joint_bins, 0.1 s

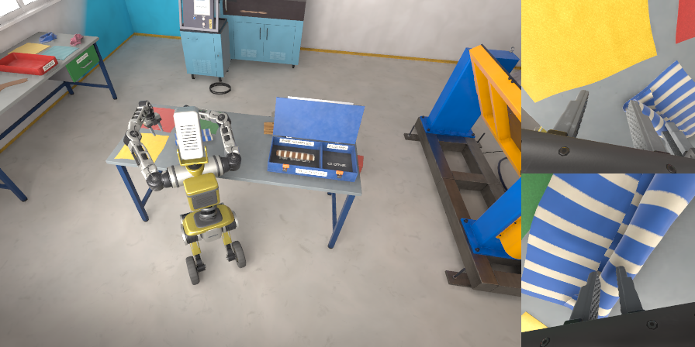R joints 109 10 -110 61 -65 85 102, 543 -57 49, 0 0 -100, -82 -57 0, 22. L joints 115 16 -118 46 -49 94 50, 566 153 122, -9 -15 -98, 43 -90 10, 50. Torso joints 231. Base. Camera -1125 105 1386, 63 -27 -73, -37 -93 2

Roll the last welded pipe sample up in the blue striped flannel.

128 128 128 128 128 128 128 50 128 128 128 128 128 128 128 116 128 128 128 128
